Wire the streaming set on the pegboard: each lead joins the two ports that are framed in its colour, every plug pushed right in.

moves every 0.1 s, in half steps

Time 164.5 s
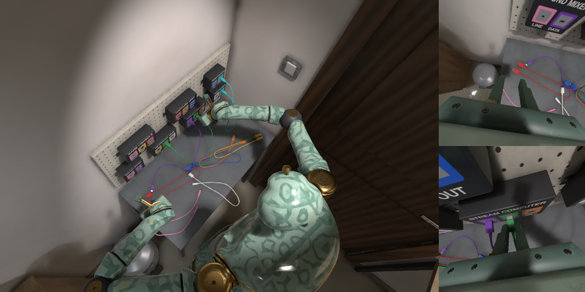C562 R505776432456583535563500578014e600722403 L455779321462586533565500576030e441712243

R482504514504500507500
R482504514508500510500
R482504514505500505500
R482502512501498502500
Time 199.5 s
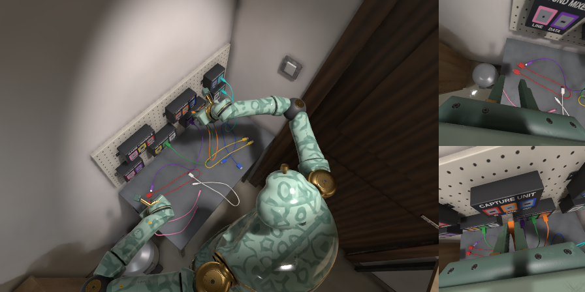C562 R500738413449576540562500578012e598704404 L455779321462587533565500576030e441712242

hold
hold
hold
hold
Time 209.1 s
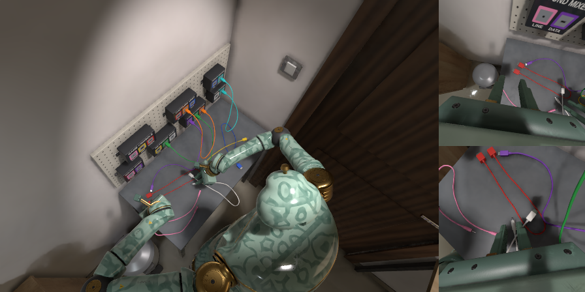C562 R506813362451587490479500598020e596747394 L455779321462587533565500576030e441712242

R493532502500504500500e490514491
R498526501e494510492
R498526499e496512491
R500524500e498512493
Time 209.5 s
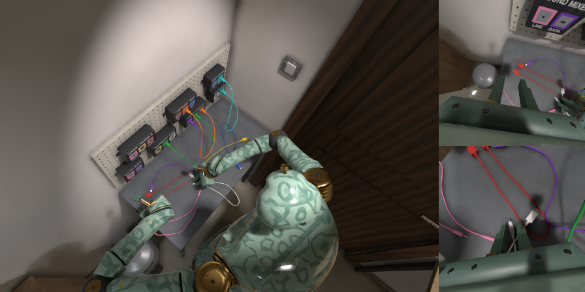C562 R505821362451587490481500598020e595750392 L455779321462587533565500576030e441712242

R502518499e499510496
R500512500e501506496
R500508500e499504496
Re501502498
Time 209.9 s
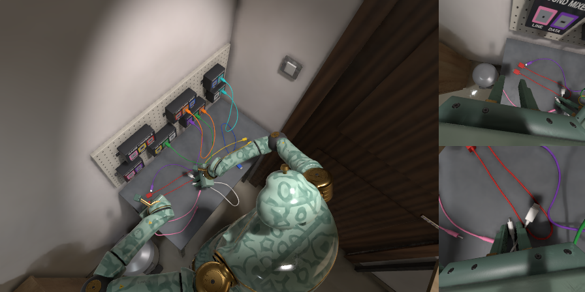C562 R505824362451587491481500598020e595751391 L455779321462587533565500576030e441712242

hold
R502504501500500500480
hold
hold
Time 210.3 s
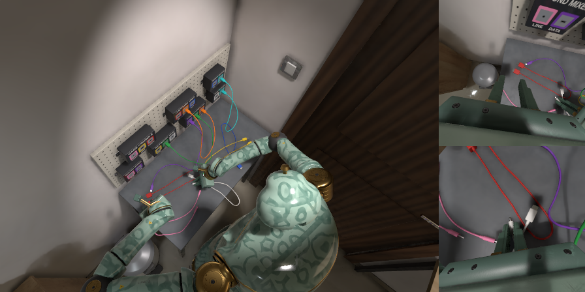C562 R505824362451586490481500598009e595751391 L455779321462587533565500576030e441712242

R499504502
hold
hold
R499462504500504500500
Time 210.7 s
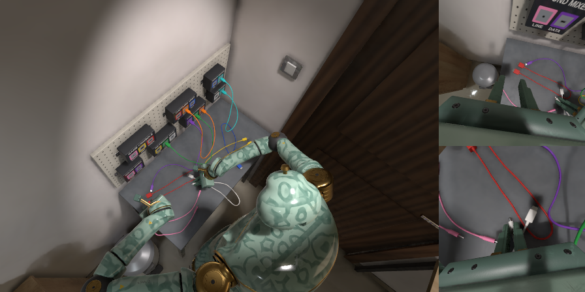C562 R505823362451587491481500598009e595751391 L455779321462587533565500576030e441712242

R498420506500508500500
R495392509500518500500
R494384515500530500500
R492380523501540498500e484442522
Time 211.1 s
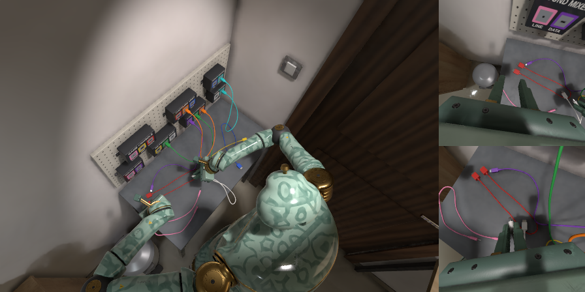C562 R504800365450586499499500600009e596743396 L455779321462587533565500576030e441712242

R489380526501544498500e474436520
R485384533500546500500e467434514
R481386540500548500500
R473394553500548500500
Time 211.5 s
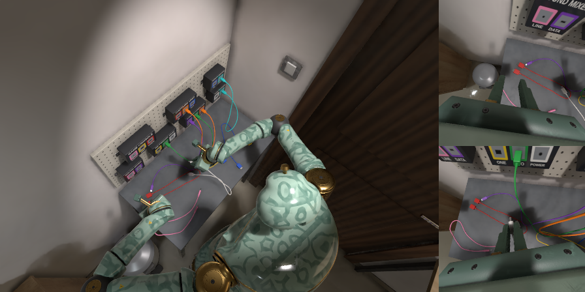C562 R500775373453587517534500594009e590729400 L455779321462587533565500576030e441712242

R466410565500546500500
R455448575500540500500
R445482580500534500500
R446510568502524501500
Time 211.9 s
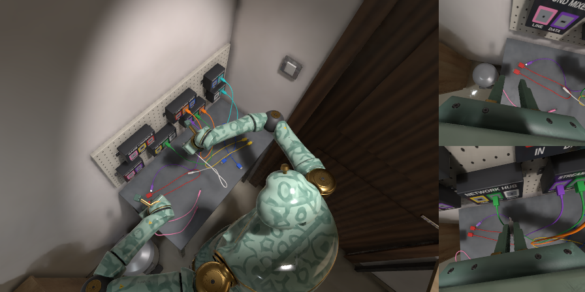C562 R489766390460587529559500581009e581719398 L455779321462587533565500576030e441712243

R455520550501514502500
R474516526501506502500
R492506508
hold
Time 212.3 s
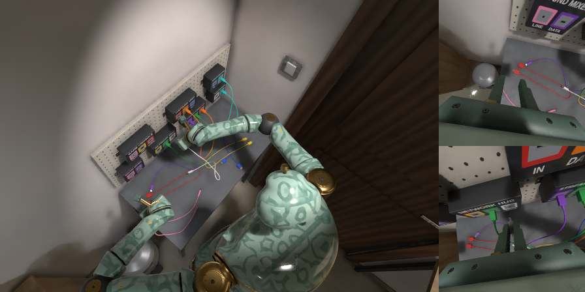C562 R485769395461586531562500578009e576721395 L455779321462587533565500576030e441712243

hold
hold
hold
hold
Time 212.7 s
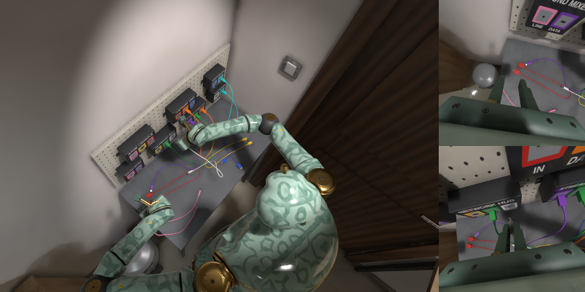C562 R485769395461586531562500578009e576721395 L455779321462587533565500576030e441712242

hold
hold
hold
hold
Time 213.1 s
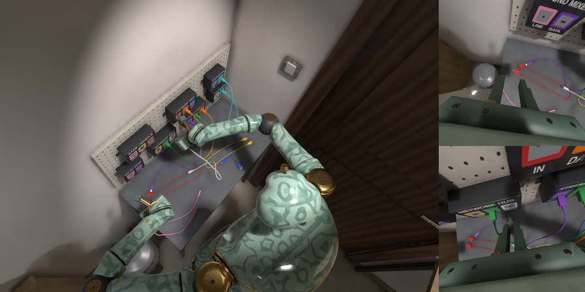C562 R485769395461586531562500578009e576721395 L455779321462587533565500576030e441712242

R494518507
R488536513
R486532513
R486518513
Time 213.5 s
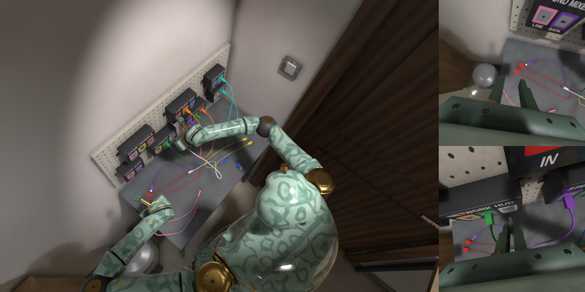C562 R482775397461587531562500578009e575725394 L455779321462587533565500576030e441712242

R487506511
R487500509
R490500506
R495500505
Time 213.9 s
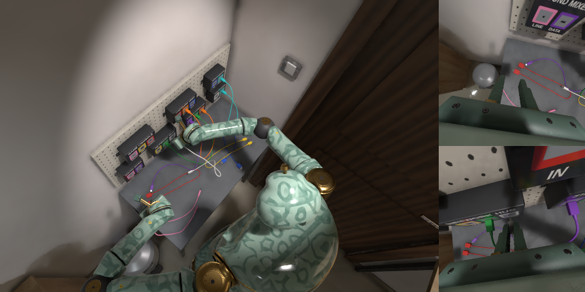C562 R480776399461587531562500578009e573725393 L455779321462587533565500576030e441712242

R495498505
R495498505
R495498505
R494498507
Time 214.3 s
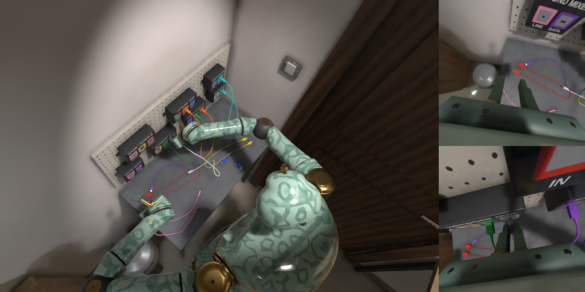C562 R478776400461587531562500578009e572725392 L455779321462587533565500576030e441712242

R492500506
R492500508
hold
hold
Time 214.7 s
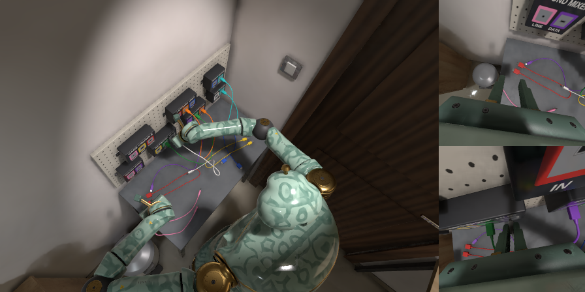C562 R478776400461587531562500578009e571725391 L455779321462587533565500576030e441712243

R490500508
R487502511
R486502513
R484502514
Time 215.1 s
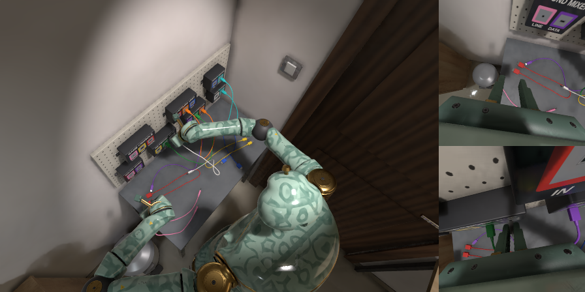C562 R477776401462587530562500578009e570725391 L455779321462587533565500576030e441712243

R484502514
R484504514
R484504514506500508500
R484504514508500510500
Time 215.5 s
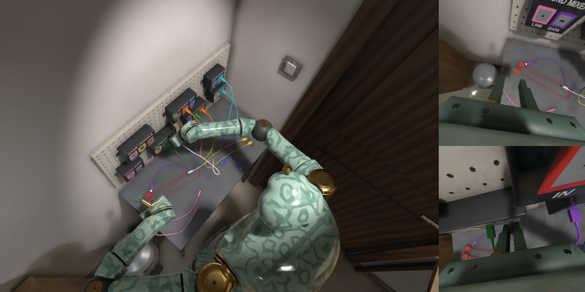C562 R477776401461586531562500578009e569725390 L456779321462586533565500576030e441712243

R484504514504500507500
R484504514501500502500
hold
R484504514501500502500
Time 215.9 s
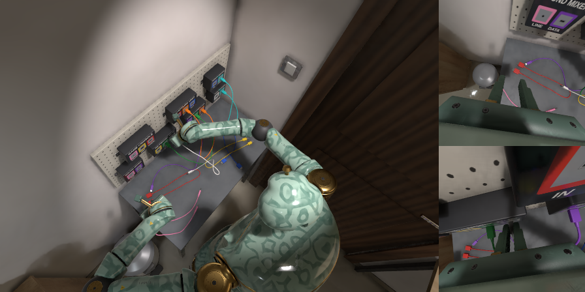C562 R477776401461587531562500578009e569725390 L455779321462586533565500576030e441712242

hold
hold
R492502508
R499502502501500502510
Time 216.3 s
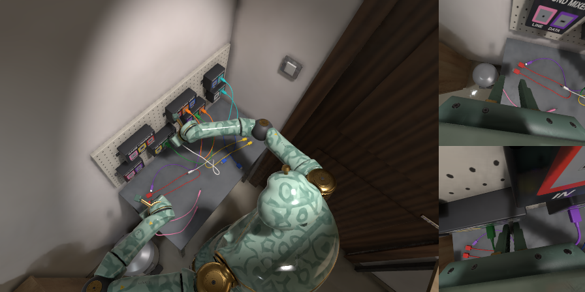C562 R477776401461587531562500578009e570725391 L455779321462587533565500576030e441712242

R500502500502500501507
R501500498
R508496494
R510498492
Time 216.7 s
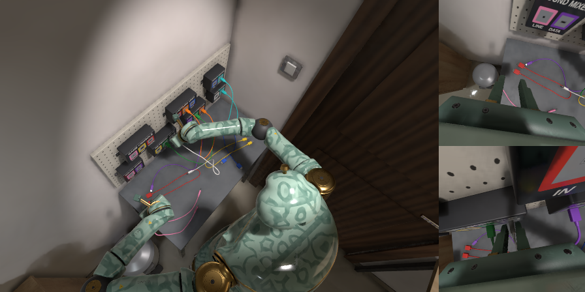C562 R477776401461587531562500578016e570725391 L455779321462587533565500576030e441712242

hold
hold
hold
R502498499499500502484
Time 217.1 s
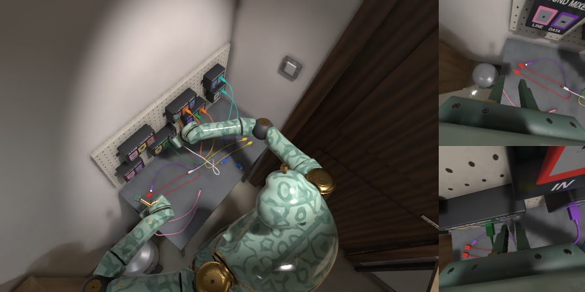C562 R478776400461587531562500578016e571726392 L455779321462587533565500576030e441712242

hold
hold
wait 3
R499498502
R497498503
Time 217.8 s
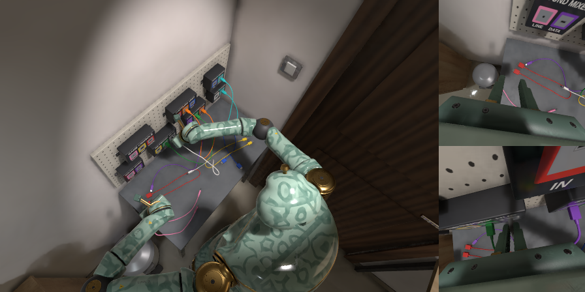C562 R478776400460586531562500579009e571726392 L455779321462587533565500576030e441712242

R492500506
R492500508
R489500511
R486500513
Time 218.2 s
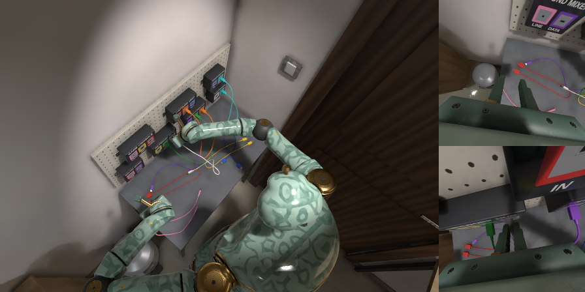C562 R478776400461587530562500578009e570726391 L455779321462587533565500576030e441712243

hold
hold
R494500507 L526516528500522500490
R499500502503500503511 L558530555500546500500
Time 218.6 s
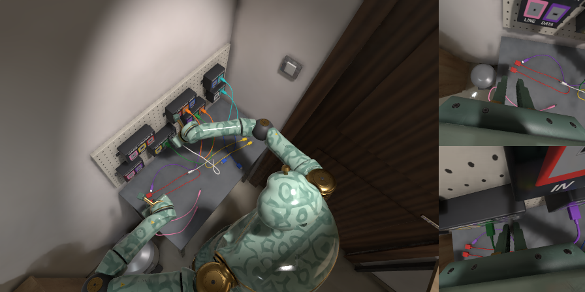C562 R478776400461587531562500578009e570726391 L459781325466587537574500568020e441713244

R500498500501500502500 L573536566500560500500e499516556
R502496499 L576532562500566500500
R511476489e509482511 L574528555501568498500
R524458480 L571528551502570499500
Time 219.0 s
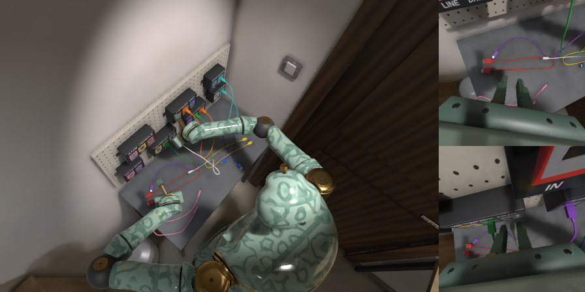C562 R479772399460586531562500578020e572724393 L475788338488587548597500525020e441717256

R546454467500496500500 L565528549502570499500
R566458456501486498500 L565530549501570498500e509502552
R584468452501466498500 L565528549500570500500e512496563
R595482455498448499500 L563528548502570501500e515492568
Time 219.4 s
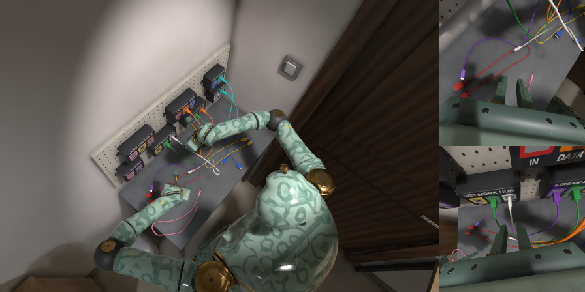C562 R494764390456586524547500588020e584720399 L489795349514587547596500472020e443718267

R598504469498438499500 L564532546501570498500
R593524484501434498500 L563536550501570498500
R585542500501434498500 L561544556502570501500
R577552513498440499500 L554550560502566501500
